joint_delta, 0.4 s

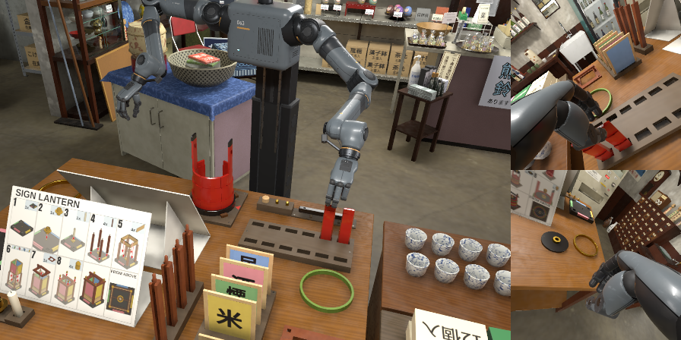R joints 36 98 -74 126 23 -46 97, 496 -372 208, 0 0 -100, 94 -34 0, 17, tips 17 30 123, 25 64 125, 6 63 125, -13 40 67. L joints 12 60 -14 80 54 -44 19, 609 535 179, 8 -8 -99, -98 -21 -6, 22, tips 17 -28 123, 25 -66 124, 6 -66 125, -13 -40 67. Torso joints 803. Base. Camera 1704 811 938, -77 -38 -51, -46 88 4

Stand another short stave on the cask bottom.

R500500500500500500500501t500500500i500501500m500500500r500500500 L504483488474500520481499t500500500i500500500r500500499 B500500500
